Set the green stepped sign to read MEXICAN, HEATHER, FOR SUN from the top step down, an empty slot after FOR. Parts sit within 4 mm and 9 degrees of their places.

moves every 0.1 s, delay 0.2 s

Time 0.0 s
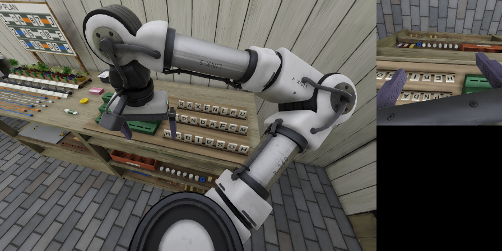C548 R475571306500600501400500498110e562540302

hold
B501502498
B504507493
B509515486
B514523480
B519529474
B522534468
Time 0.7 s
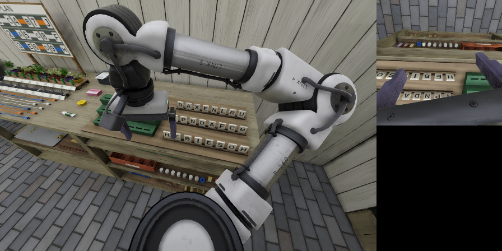C548 R471570310500600501400500498110e558539304

B524538464
B526541462
B527542461
B527542461
B525540463
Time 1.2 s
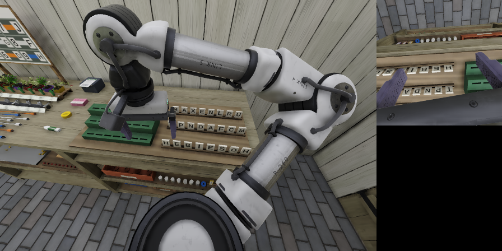C548 R471574311500600501400500500110e558542304

B523536467
B520531471
B516525476
B511519482
B506511490
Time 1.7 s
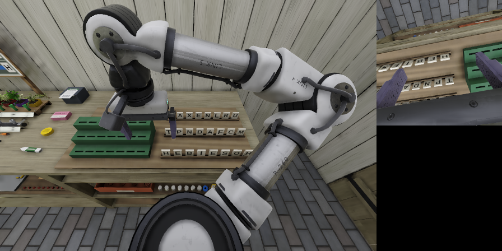C548 R475572306500600501400500498110e562540301

hold
hold
hold
hold
hold
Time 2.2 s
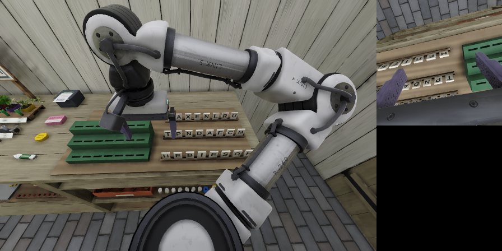C548 R474572305500600501400500497110e561540301

R509505505499508501460
R520510512498516502460
R533516519498520502460
R540519524498520502500e532522468
R544521526498520502460e531512456
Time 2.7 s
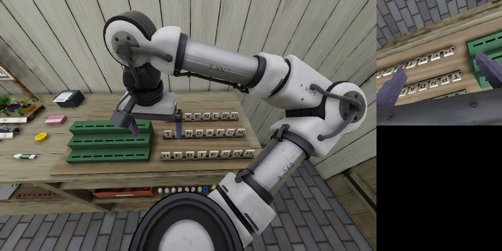C548 R481576310498600499401498514108e568545296

R545520527498520502460e527508455
R546519527498520501460
R546519528498520501460e517515470
R546519529498521501473e512503468
R546519528499521502500e509499469
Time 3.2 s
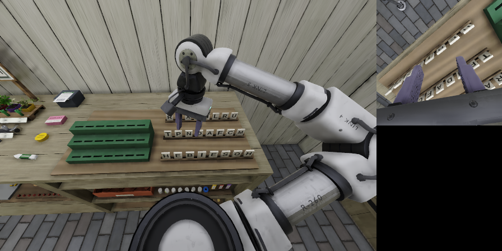C548 R506587325493600496414496551031e580553277

R546518528499520501500e508503477
R545519528498520502500e506509486
R545520529498520502500e505512491
R546520529498520501500
R546519529499520501500
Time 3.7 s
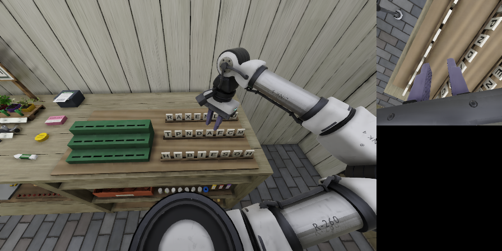C548 R529597339488599495437496578026e584556267

R545520529499520501500
R544522528498520501500
R544523528498521501500
R543524528498521501500
R542526528499520502500
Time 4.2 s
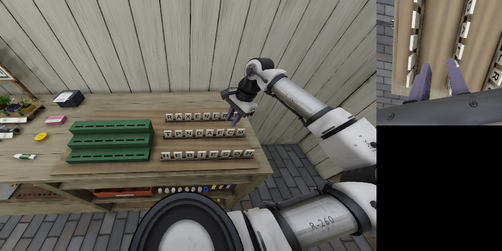C548 R550606351484599496465498594026e585562267

R539530526499520502500
R534532523499519501500
R522529516499512500500
R511523509500505500500
R503514504
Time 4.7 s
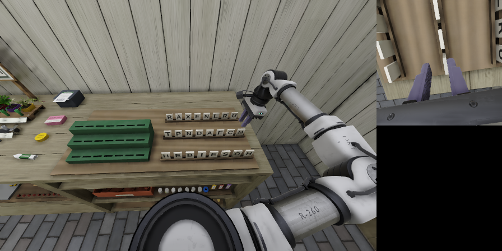C548 R568621362480598499496500600026e585569272

hold
hold
hold
hold
R502509500
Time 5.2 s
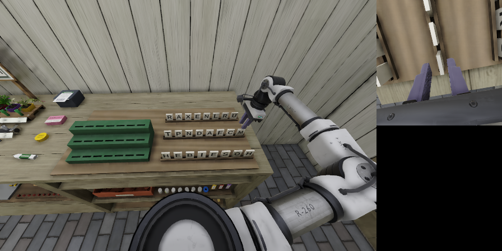C548 R569624363480598500496500600026e585571273

R503519499
R503525499
R501524500
R500520500
R499515500
hold
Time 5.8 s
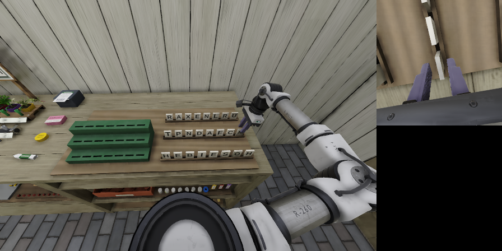C548 R570634363480598499496500600026e586576273

R500502500
R500500500
R500500500500500500474
hold
R500500500
hold
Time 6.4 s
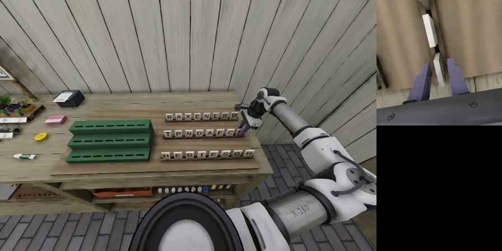C548 R569636363480598500496500600026e586577273

hold
hold
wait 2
R500487500
R499472500
R494456500
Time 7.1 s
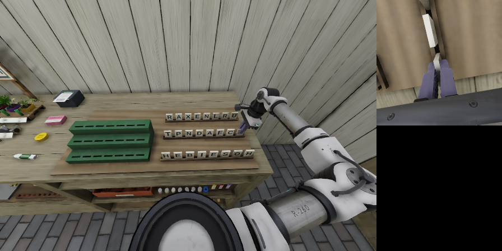C548 R569633363480598500496500600006e586577272

R487451499
R471455499
R457466499
R447478498
R443486498
